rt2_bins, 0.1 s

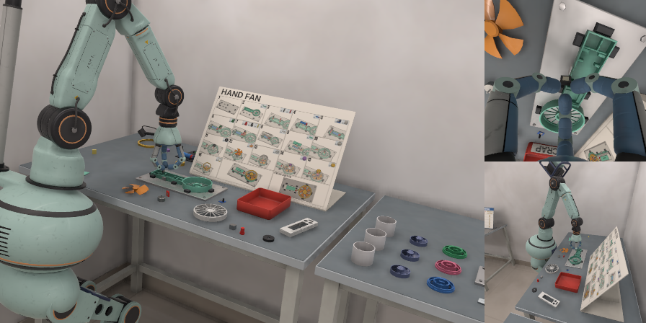R 287 -124 52, -2 -3 -100, 98 -22 -2, 14, tips 0 -15 133, 13 9 133, -12 7 131. Base. Camera -1092 -1137 646, 84 44 -30, 49 -87 9

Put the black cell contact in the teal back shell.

0 133 135 127 127 128 117 255 128 128 128 128 128 128 128 128 128 128 128 128
